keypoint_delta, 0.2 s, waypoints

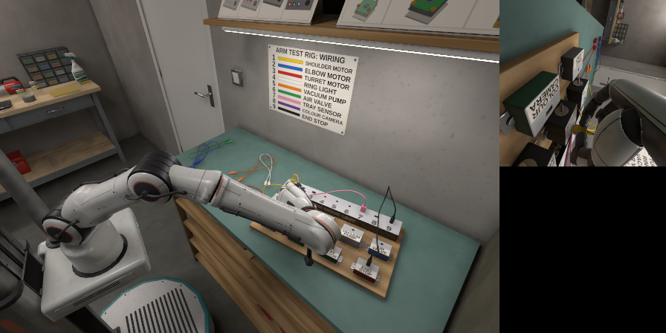R 150 654 640, 50 48 72, -82 1 57, 0, tips 26 51 154, 29 82 157, 9 64 89, -15 62 79, -32 60 72. Base. Camera 731, -4 60 80, 100 7 0

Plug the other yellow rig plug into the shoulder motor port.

R501501500500500500500500500t502519490i501480488m500500500r500500500l500500499 B500500500
